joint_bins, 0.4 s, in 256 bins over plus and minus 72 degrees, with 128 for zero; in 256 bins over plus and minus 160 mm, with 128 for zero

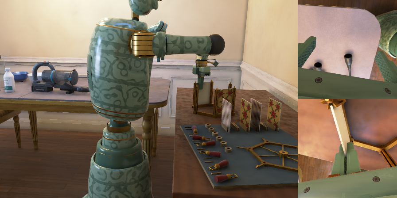R joints 101 7 -99 89 121 -98 101, 469 23 119, 0 0 -100, 18 -98 0, 1. L joints 21 86 8 130 150 -135 62, 341 392 241, 1 0 -100, -50 -87 0, 110. Torso joints 274. Base. Camera -174 -1359 435, 23 94 -25, 97 -24 1

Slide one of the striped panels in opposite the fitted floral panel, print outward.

128 128 128 128 128 128 129 57 128 128 128 128 128 128 128 255 128 128 128 128
